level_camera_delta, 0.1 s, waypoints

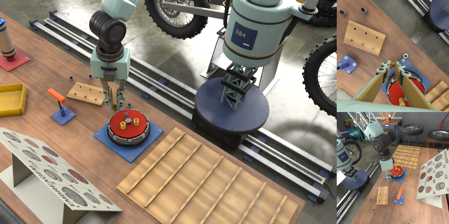R -151 900 830, 0 100 0, 100 0 -5, 17. Base. Camera 960, 4 75 66, 100 -6 0

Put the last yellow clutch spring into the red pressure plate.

R526436461500476500498 B500501500
